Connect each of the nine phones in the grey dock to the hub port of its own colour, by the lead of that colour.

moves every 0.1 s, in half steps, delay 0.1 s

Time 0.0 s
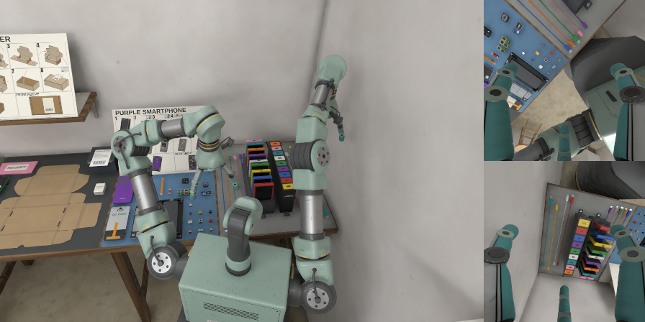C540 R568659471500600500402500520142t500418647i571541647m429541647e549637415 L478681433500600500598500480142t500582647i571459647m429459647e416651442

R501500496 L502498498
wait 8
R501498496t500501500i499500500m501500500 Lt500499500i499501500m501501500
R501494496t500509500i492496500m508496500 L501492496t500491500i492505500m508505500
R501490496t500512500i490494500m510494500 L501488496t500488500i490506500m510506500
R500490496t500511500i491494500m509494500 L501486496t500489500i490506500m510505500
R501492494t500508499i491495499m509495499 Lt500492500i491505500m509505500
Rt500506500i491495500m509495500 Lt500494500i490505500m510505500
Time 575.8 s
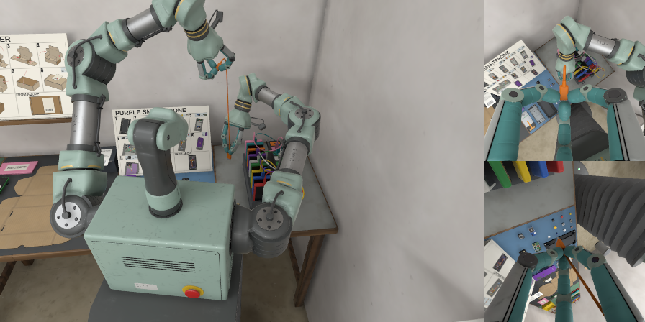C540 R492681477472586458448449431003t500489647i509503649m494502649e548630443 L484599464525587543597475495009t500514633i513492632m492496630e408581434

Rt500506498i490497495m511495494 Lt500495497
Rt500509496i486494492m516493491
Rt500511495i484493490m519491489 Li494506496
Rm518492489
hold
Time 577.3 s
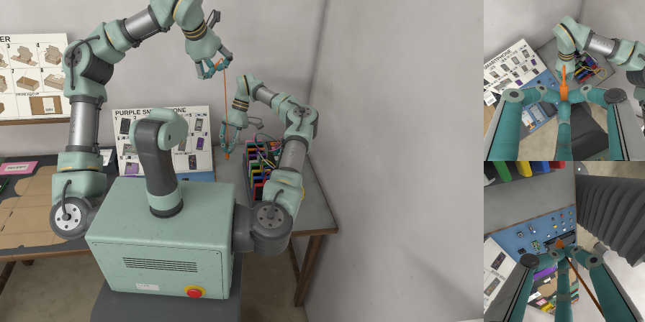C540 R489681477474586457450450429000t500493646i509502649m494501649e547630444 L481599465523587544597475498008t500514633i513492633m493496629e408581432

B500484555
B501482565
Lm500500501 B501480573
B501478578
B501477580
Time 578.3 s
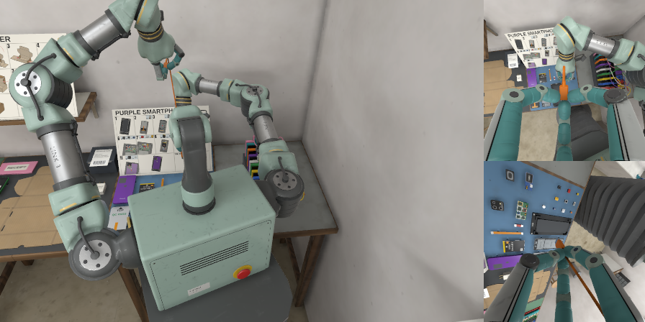C540 R446681477498586449490449414000t500493646i509502649m494501649e513630476 L445599463499587550586475544008t500514633i513492633m493496630e396582400

B500487549
B500490537
L499496494 B500493524
B500496512
hold
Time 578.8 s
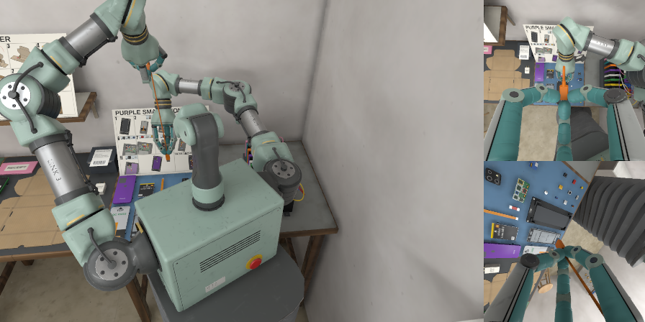C540 R434681474505586450503450414000t500493646i509502649m494501649e499630482 L435599459492587550579475556008t500514633i513492633m493496630e395582388

hold
R513496504 L506504501502504500500 B500500500
R530492514502500500500 L515514506504508500500
R563488532 L529530519506516497500
R591484551504500501500 L544546529508524497500
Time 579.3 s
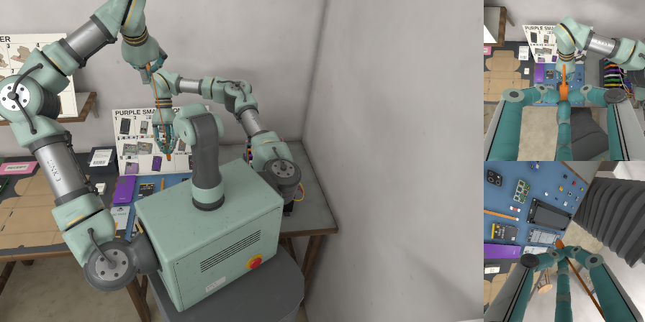C540 R435680475505586450503450414000t500493646i509502649m494501649e499630482 L436600460493586551580474554008t500514633i513492633m493496630e395582388

R615482566504500501500 L553558538509530495500
R626478573506500501500 L560566541511534495500
R630478574 L562568543513534494500
R630476574506500499500 L562570541513536494500
R630478574506500499500 L562568541513536494500
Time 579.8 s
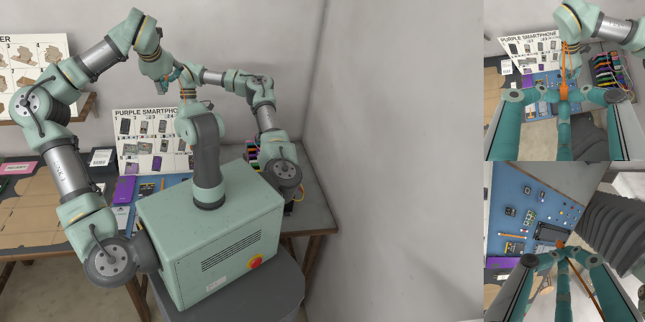C540 R457677489504588453503452412000t500493646i509502649m494501649e517626486 L447611468506583556588469535008t500514633i513492633m493496630e392593397

R630476574506498499500 L560568541513536494500
R633478576506498501500 L562568543513536494500e503590554
R633478576506498501500 L562570543513536494500e507594554
R633478576506500499500 L562570543513536494500
R630478574506500499500 L562570543511536495500
